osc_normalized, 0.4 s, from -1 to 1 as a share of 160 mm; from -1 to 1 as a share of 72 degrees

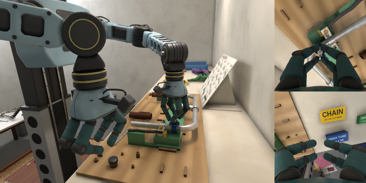R 391 -375 163, -1 0 -100, -27 -96 0, 15, tips 19 -15 109, 19 16 109, -19 15 109, -19 -15 109. L 509 -64 111, 0 0 -100, -82 57 0, 0, tips 19 7 131, 19 -9 131, -19 -8 130, -19 7 131. Base. Camera 564 -635 364, -30 92 -26, 95 30 -6

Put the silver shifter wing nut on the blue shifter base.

[0.000, 0.000, 0.000, 0.000, 0.000, 0.000, 0.73, 0.000, 0.000, 0.000, 0.000, 0.000, 0.000, 0.000, 0.000, 0.000, 0.000, 0.000, 0.000, 0.005, -0.004, 0.000, -0.002, 0.002, 0.022, 0.57, 0.000, 0.117, 0.009, 0.000, -0.120, 0.018, 0.000, -0.115, 0.015, 0.000, 0.121, 0.015, 0.000, 0.000, 0.000]
